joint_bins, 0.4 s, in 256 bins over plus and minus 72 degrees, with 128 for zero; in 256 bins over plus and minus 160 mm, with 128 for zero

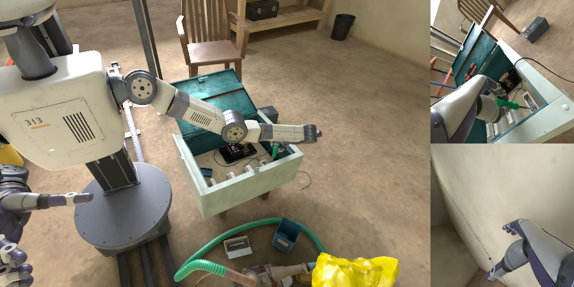R joints 133 21 -128 133 -8 -80 -154, 498 53 923, 46 89 1, 80 -43 41, 96, tips 15 -12 123, 21 106 124, 4 106 125, -13 107 122, -28 104 102. L joints 24 49 66 25 -41 -101 101, 137 762 394, -7 -24 -97, 100 -3 -6, 9, tips 15 -33 124, 23 -55 124, 7 -61 126, -10 -43 56, -22 -41 51. Torso joints 350. Base. Camera 702 199 1200, -65 27 -71, 41 91 -2

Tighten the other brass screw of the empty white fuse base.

128 128 128 128 128 128 128 255 128 128 128 128 128 128 128 128 128 128 128 128 128 128 128 106 103 122 180 135 137 82 0 128 128 128 128 128 128 128 128 128 128 128 128 128 128 128 128 128 128 128
